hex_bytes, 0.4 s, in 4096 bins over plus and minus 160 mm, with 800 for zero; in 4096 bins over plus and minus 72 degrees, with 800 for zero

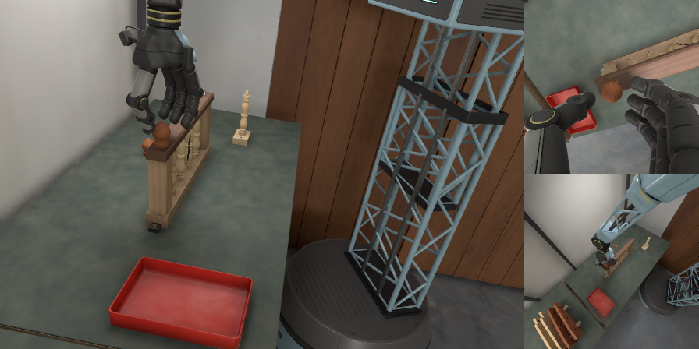R -160 313 749, -1 100 0, 51 0 86, 50, tips 0 -38 176, 30 35 178, 0 35 178, -30 35 178. Camera 571, 6 49 87, 99 -13 0

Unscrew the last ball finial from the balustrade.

81480C8F27FB7FE800AC7800800800800800800800800800800800800
